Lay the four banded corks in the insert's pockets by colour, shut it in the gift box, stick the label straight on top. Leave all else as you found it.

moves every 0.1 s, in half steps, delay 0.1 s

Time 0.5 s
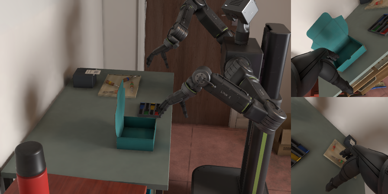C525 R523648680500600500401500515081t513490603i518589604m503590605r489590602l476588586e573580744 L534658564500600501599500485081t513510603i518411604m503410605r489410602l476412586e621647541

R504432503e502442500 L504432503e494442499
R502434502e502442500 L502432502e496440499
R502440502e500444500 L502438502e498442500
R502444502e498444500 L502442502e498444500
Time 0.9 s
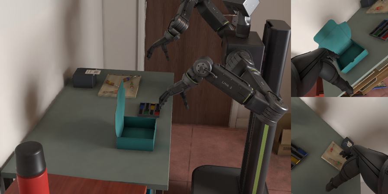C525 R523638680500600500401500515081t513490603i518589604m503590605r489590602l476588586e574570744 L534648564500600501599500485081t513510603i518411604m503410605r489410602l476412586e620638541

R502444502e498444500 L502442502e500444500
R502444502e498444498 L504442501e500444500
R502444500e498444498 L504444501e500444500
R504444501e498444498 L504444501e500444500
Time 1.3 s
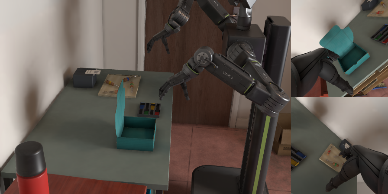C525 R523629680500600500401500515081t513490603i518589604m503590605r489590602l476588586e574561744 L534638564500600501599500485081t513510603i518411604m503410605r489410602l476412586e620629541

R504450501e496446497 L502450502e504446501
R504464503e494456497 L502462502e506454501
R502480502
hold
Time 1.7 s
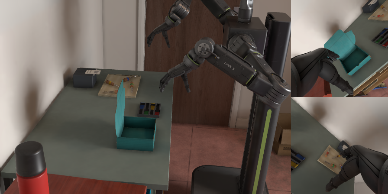C525 R523621680500600500401500515081t513490603i518589604m503590605r489590602l476588586e574553744 L534630564500600501599500485081t513510603i518411604m503410605r489410602l476412586e621620541

hold
hold
hold
B501502503
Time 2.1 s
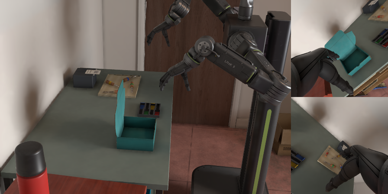C525 R523620680500600500401500515081t513490603i518589604m503590605r489590602l476588586e573551743 L534630564500600501599500485081t513510603i518411604m503410605r489410602l476412586e621619541

B506512513
B512526529
B517538543
B520545551
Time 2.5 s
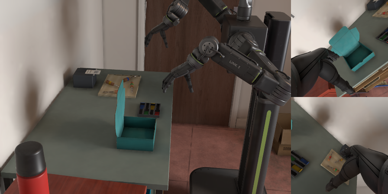C525 R518620668500600499400500509081t513490603i518589604m503590605r489590602l476588586e567551736 L537628553500600500600500491081t513510603i518411604m503410605r489410602l476412586e623619536

B521546552
B519541546
B514530534
B507515517
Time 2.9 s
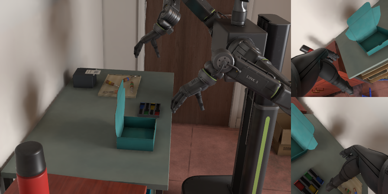C525 R508621630500600501400500495081t513490603i518589604m503590605r489590602l476588586e546551707 L542630519500600501600500506081t513510603i518411604m503410605r489410602l476412586e632619518

hold
hold
hold
hold
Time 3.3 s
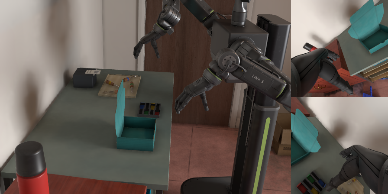C525 R508620629500600500400500493081t513490603i518589604m503590605r489590602l476588586e543551702 L545629519500600500600500507081t513510603i518411604m503410605r489410602l476412586e634619514

hold
hold
hold
hold
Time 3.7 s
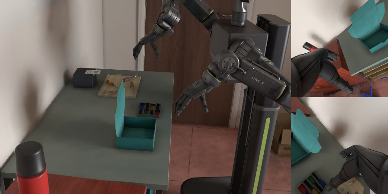C525 R507620627500600500400500493081t513490603i518589604m503590605r489590602l476588586e542551701 L544630517500600501600500507081t513510603i518411604m503410605r489410602l476412586e634619514

hold
hold
hold
hold
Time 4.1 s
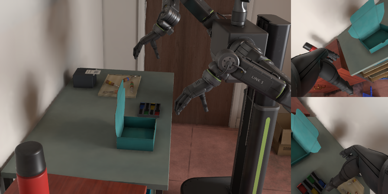C525 R507620628500600500400500493081t513490603i518589604m503590605r489590602l476588586e542551701 L544629517500600501600500507081t513510603i518411604m503410605r489410602l476412586e634619514

Ri501500500r500489501l500497502
Rm501500500r500467495l501480506
Ri502500500m502500500r501449473l505453495
Rr502458459l506450470
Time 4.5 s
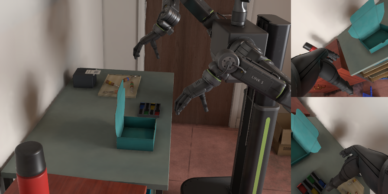C525 R507620628500600500400500493081t513490603i519589604m504590605r490565600l477574591e542551701 L544629517500600501600500507081t513510603i518411604m503410605r489410602l476412586e634619514

Rr502480461l504469461
Rr501496482l501493471
hold
Rt500501500i500497501m500499500r500500497l500501496
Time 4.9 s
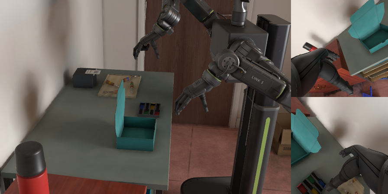C525 R507620628500600500400500493081t513489603i520589604m505590605r492533559l482532552e542551701 L544629517500600501600500507081t513510603i518411604m503410605r489410602l476412586e634619514

R500506514t500506501i500491501m500493500
R496518532504500501500t500512501i500486501m500488500
R489534559506500501500t500515501i500488500m500488500
R483552584510500502500t500513500i500490500m500488500
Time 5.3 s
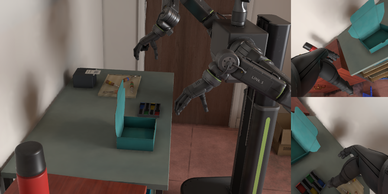C525 R507622630500600501400500493068t513498604i520577606m505580605r492533556l482533550e542552702 L544629517500600501600500507081t513510603i518411604m503410605r489410602l476412586e634619514

R479564606512500500500t500512500i500489500m500488500e497526562
R477572616514500500500i500490500m500488500e500530567
R480568612514500500500t500506500i500496500m500495500e501530563
R482562600512500500500t500504500i500497500m500495500e502530555
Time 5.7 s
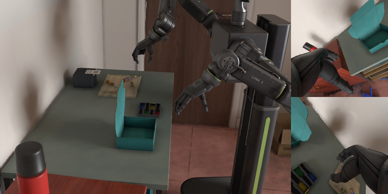C525 R503632647500600507400500493040t513512605i520564606m505566605r492533556l482533550e542556712 L544629517500600501600500507081t513510603i518411604m503410605r489410602l476412586e634619514

R486550581510502502500t500503500
R491540563508502501500t500504499i500496499m500497499e499530540
R489536559508500501500t500499500i500499500m500499500e496542546
R488540565508500499500t500501500e497546550
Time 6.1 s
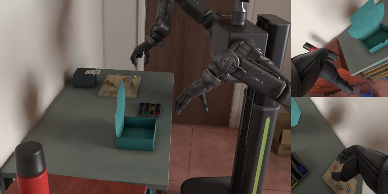C525 R501640659499599513400500493033t513516604i520561605m505562605r492533556l482533550e542560720 L544629517500600501600500507081t513510603i518411604m503410605r489410602l476412586e634619514

R486548581510500500500e502552559
R483556593510500502500e508564568
R484556591510502502500e511562565
R486550581510502502500e512558557
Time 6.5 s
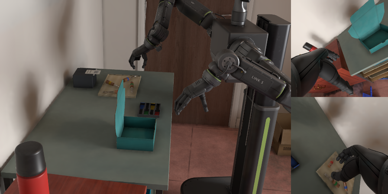C525 R498648672499598518400500493033t513516604i520562606m505562605r492533556l482533550e542569730 L544629517500600501600500507081t513510603i518411604m503410605r489410602l476412586e634619514

R488540567508500501500e512554545
R490534557508500501500e513548541
R489540563508500501500e517558544
R486550579510500502500e525568553
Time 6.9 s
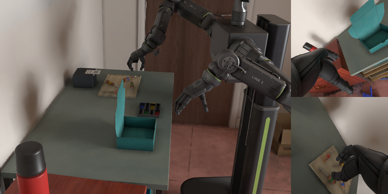C525 R495655683499598522400500493033t513517604i520562606m505562605r492533556l482533550e545578738 L544629517500600501600500507081t513510603i518411604m503410605r489410602l476412586e634619514

R480562598512500502500e537588564
R477570616512502500500e547594565
R477570616514502500500e547586555
R481566608512502502500e547568545
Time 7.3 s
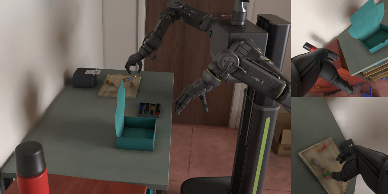C525 R492665698499596528400500494033t513517604i520562606m505562605r492533556l482533550e550590748 L544629517500600501600500507081t513510603i518411604m503410605r489410602l476412586e634619514

R485554587512500502500e535552531
R488540565e525538519
R495524542506500501500
R498512524
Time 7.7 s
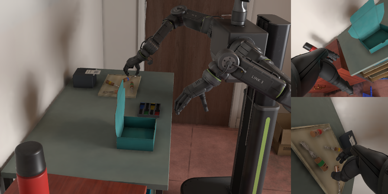C525 R489673712498594533400500494033t513517604i520562606m505562605r492533556l482533550e556600754 L544629517500600501600500507081t513510603i518411604m503410605r489410602l476412586e634619514

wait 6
R502498500
hold
hold
R502512488
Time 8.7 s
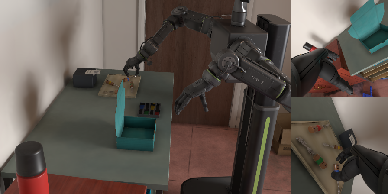C525 R489674714498594534400500494033t513517604i520562606m505562605r492533556l482533550e557601754 L544629517500600501600500507081t513510603i518411604m503410605r489410602l476412586e634619514

R502526478500502500500
R502546468500504500500
R502558464500506500500
R503556472
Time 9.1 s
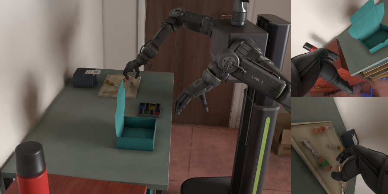C525 R489679711499594534400500495033t513517604i520562606m505562605r492533556l482533550e554602752 L544629517500600501600500507081t513510603i518411604m503410605r489410602l476412586e634619514

R503548484500502502500
R503530494
hold
hold
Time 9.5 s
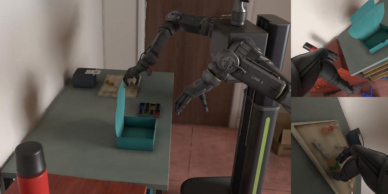C525 R489686708499594534400500497033t513517604i520562606m505562605r492533556l482533550e549606749 L544629517500600501600500507081t513510603i518411604m503410605r489410602l476412586e634619514

hold
hold
Rt500502500i500496500m500497500
Rt500508500i500491500m500491500
Rt500505500i500498500m500496500
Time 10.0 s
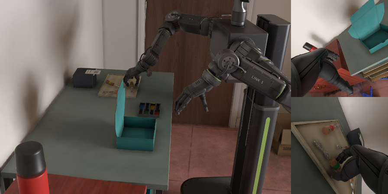C525 R489687708499594534400500497030t513518604i520560606m505560605r492533556l482533550e549607749 L544629517500600501600500507081t513510603i518411604m503410605r489410602l476412586e634619514

Rt500506499i500497499m500497499r500501499l500500499
Rt500501500i500496500m500497500r500501500l501500500
Rt500503500i500495500m500495500
Ri500495500
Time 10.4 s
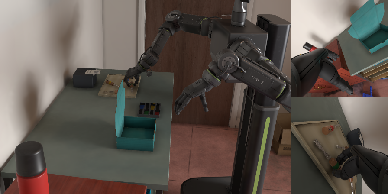C525 R489687708499594534400500497019t513523604i520554606m505555605r492534555l482533550e549607749 L544629517500600501600500507081t513510603i518411604m503410605r489410602l476412586e634619514

Rt500501500i500499500m500500499
R502500500t500506499i499497499m500498499r500500498l500500499
Rt501509497i499496498m500497498l500500498
Rm500497499r500500497
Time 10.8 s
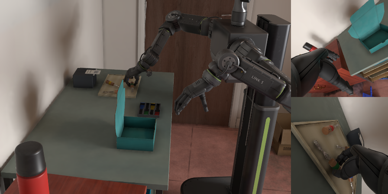C525 R489687708499594534400500497017t513523605i520553606m505553605r492534555l482533550e549607749 L544629517500600501600500507081t513510603i518411604m503410605r489410602l476412586e634619514

Rt501509498i500495499m500496499l501500498
Rr500500498l501500498
Rm500495499r500500498
Rr500500498l500500498
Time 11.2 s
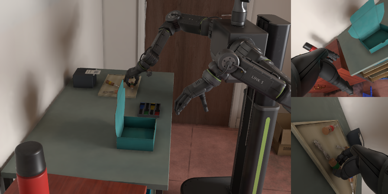C525 R489687708499594534400500497016t513524604i520552606m505553605r492534552l483533547e549607749 L544629517500600501600500507081t513510603i518411604m503410605r489410602l476412586e634619514

hold
Rr500500498l500500498
R502490500500498500500
R503472496500494500500r500500498l500501498
R506460487500484500500
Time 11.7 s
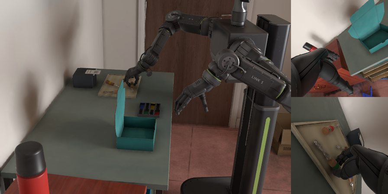C525 R489686708498594534400500496016t513524604i520552606m506553605r492534549l482533544e549606749 L544629517500600501600500507081t513510603i518411604m503410605r489410602l476412586e634619514

R511458473500470500500
R516466458500452500500r499501499l500501499
R520474443500434500500
R522480433498420500500
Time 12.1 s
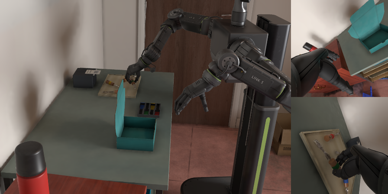C525 R490680703492594534402500478016t513524604i520552606m506553605r492534548l482534543e552604751 L544629517500600501600500507081t513510603i518411604m503410605r489410602l476412586e634619514

R525482427498412500500
R527484426498410500500r500501499e516496511
R525486427498412502500e509498506
R524490431498418502500e500494498
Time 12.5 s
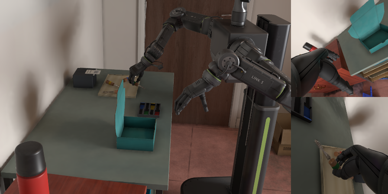C525 R494677691478594527423501436016t513524604i520552606m506553605r491535547l482535543e555603753 L544629517500600501600500507081t513510603i518411604m503410605r489410602l476412586e634619514

R521492441498426502500e495496495
R517494448498436500500e489496492
R514496454498444500500e487494492
R514496454498444500500e482496487
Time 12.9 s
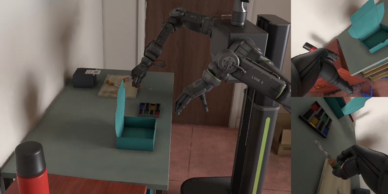C525 R496676681470594516455500411016t513524604i520552606m506553605r491536547l482535543e554602753 L544629517500600501600500507081t513510603i518411604m503410605r489410602l476412586e634619514

R517496448500436500500e475496481
R519496438500426500500e466498474 Le500496500
R520498434500420500500
R518500434498422502500t502509497r500501500
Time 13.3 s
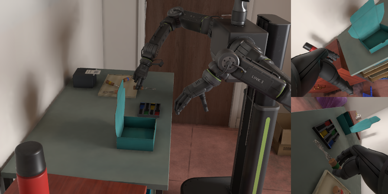C525 R499676672467594505489501401016t513524604i520552606m506553605r491536547l482535543e551601750 L544629517500600501600500507081t513510603i518411604m503410605r489410602l476412586e634618514

R517498440496430501500
R515498448496438499500
R516500454498444500500
R517502452498442500500
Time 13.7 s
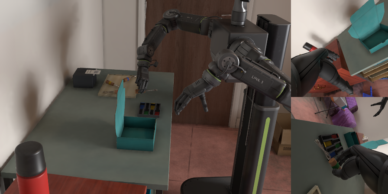C525 R501676662467594491527500404016t514524604i520552606m506553605r491536547l482535543e545604745 L544629517500600501600500507081t513510603i518411604m503410605r489410602l476412586e634618514

R516504444498434500500
R517506436498422500500e447530434
R519508428498414500500
R520510424498412502500
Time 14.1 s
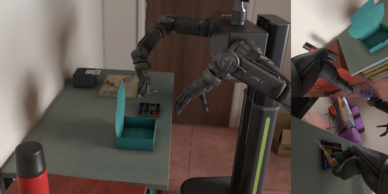C525 R504677652473594479561500421016t514524604i520552606m506553605r491536547l482535543e538609738 L544629517500600501600500507081t513510603i518411604m503410605r489410602l476412586e634618514

R520510424498412502500
R519512428500416500500e448520391
R517510436500424500500e456508395
R515508448500438500500e464502404
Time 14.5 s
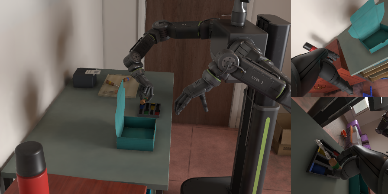C525 R507679640486594469591500459016t514524604i520552606m506553605r491536547l482535543e529614722 L544629517500600501600500507081t513510603i518411604m503410605r489410602l476412586e634619514

R511506461500454500500
R509504475500470502500
R506502487500482502500
hold
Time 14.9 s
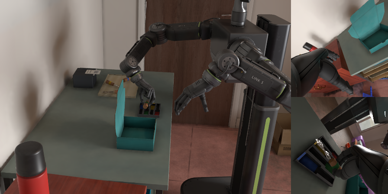C525 R509680633495594466599500483016t514524604i520552606m506553605r491536547l482535543e524614709 L544629517500600501600500507081t513510603i518411604m503410605r489410602l476412586e634619514

hold
R502500500500500500500
hold
R502500502500500500500
R502502502500496500500t500509498
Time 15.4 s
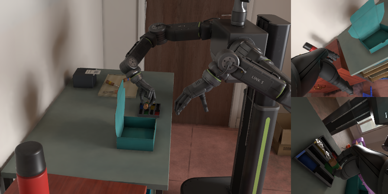C525 R509680633495594466599500485016t514524604i520552606m506553605r491536547l482535543e524614707 L544629517500600501600500507081t513510603i518411604m503410605r489410602l476412586e634619514

R502506500500490500500
R500512498500484500500
R500516498500482500500e492502466
R500520498500482500500e495498471
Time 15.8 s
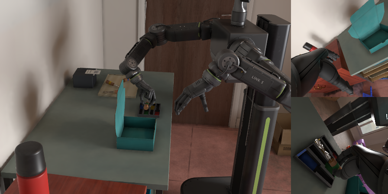C525 R509681633497594466599500490016t513524604i520552606m506553605r491536547l482535543e524615706 L544629517500600501600500507081t513510603i518411604m503410605r489410602l476412586e634619514

R502520498e493496470
R501518496500492502500
R501512494
R501506492
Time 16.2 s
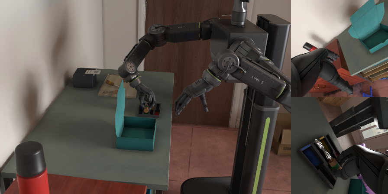C525 R509685632500594466600500498016t513524604i520552606m506553605r491536547l482535543e523615701 L544629517500600501600500507081t513510603i518411604m503410605r489410602l476412586e634618514

R500502490
R501500492
hold
hold
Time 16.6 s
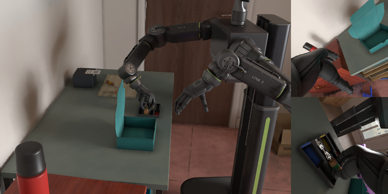C525 R509685630500594466600500499016t513524604i520552606m506553605r491536547l482535543e523615700 L544629517500600501600500507081t513510603i518411604m503410605r489410602l476412586e634618514

hold
R502500500500500500500t501507499i499496499m500497499
Rt500502500i500499500m500499500
Rt500499500i500501500m500501500
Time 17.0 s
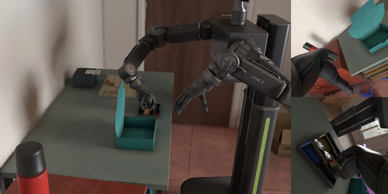C525 R509685630500594466600500499016t513524604i520552606m506553606r491536547l482535543e523616699 L544629517500600501600500507081t513510603i518411604m503410605r489410602l476412586e634618514

Ri500502500m500501500
Rt500499500i500503500m500502500
Rt500498500i500503500m500503500
R502500502t500497500i500505500m500504500
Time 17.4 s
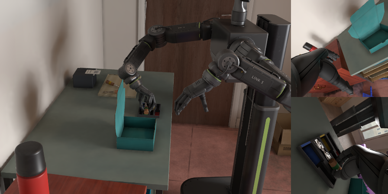C525 R509685630500594466600500499020t513522605i520554605m506555606r491536547l482535543e523616699 L544629517500600501600500507081t513510603i518411604m503410605r489410602l476412586e634618514

Rt500498500
Rt500500499i500504501
Rt500501500
R502496502i501503500
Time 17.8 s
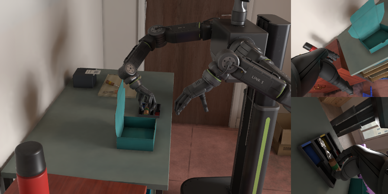C525 R509685630500594466600500499025t513520604i520557606m506558606r491536547l482535543e523616699 L544629517500600501600500507081t513510603i518411604m503410605r489410602l476412586e634618514

R499480504500502500500
R497460508502506500500
R486448522504518499500i500501500m500501500r500500502l500498502
R473446540506532499500i499499500r500498505l500499504
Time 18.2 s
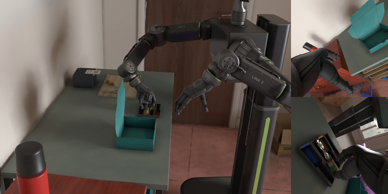C525 R508682630499594467600500497026t513521605i521560605m506558606r491536547l482535543e522614700 L544629517500600501600500507081t513510603i518411604m503410605r489410602l476412586e634618514

R457454561511550498500t500499500r500499503e508462558
R444462577513564496500r500499505l500500502e514466570
R441472579513568494500r500499504l500500501e517472566
R446480574513562494500l500500501e516482556
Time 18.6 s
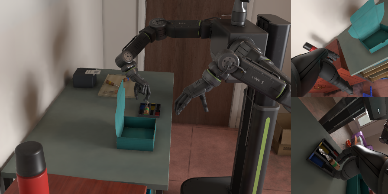C525 R501675640492596474595500469026t513520605i520559605m506559606r492535553l482533546e524609709 L544630517500600501600500507081t513510603i518411604m503410605r489410602l476412586e634618514

R457486559509550495500l500500501e511484539
R465492549509540495500r500500501l500500501
R465494547507540495500l500500501
R462496552507544495500l501500501
